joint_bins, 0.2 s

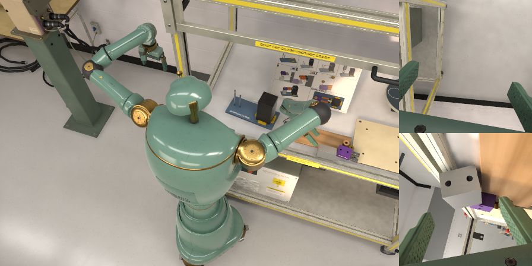R joints 108 36 -146 98 -139 114 -84, 410 -439 70, -17 -79 -59, 91 10 -41, 80. L joints 154 76 -132 115 153 -125 80, 351 396 289, 0 0 -100, 0 100 0, 110. Torso joints 428. Base. Camera -584 -421 1539, 45 29 -84, 45 -89 -7

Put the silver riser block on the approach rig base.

127 127 128 126 129 128 127 185 128 128 128 128 128 128 128 255 128 128 128 128
